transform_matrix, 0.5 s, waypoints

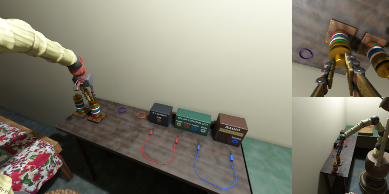R 466 450 179, 22 21 -95, -70 72 0, 22. Camera 197 -314 630, 60 60 -53, 70 -71 -1
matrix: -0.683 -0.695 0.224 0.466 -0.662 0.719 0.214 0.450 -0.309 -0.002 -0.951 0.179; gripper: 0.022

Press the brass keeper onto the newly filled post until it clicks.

matrix: -0.689 -0.689 0.224 0.465 -0.657 0.725 0.209 0.449 -0.306 -0.003 -0.952 0.154; gripper: 0.015
